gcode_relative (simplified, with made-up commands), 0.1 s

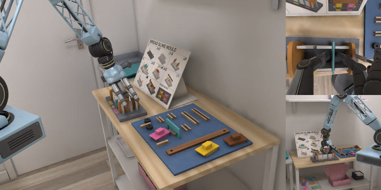R 689 -25 72, 18 -24 -95, -58 -81 10, 20, tips 0 -23 176, 30 122 159, 0 21 178, -30 121 160. Camera -215 -858 633, 71 57 -42, 58 -81 -11

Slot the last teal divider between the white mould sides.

G91 G1 X-1.7 Y-5.1 Z17.1 A0.0 B0.0 C0.0 S21.9
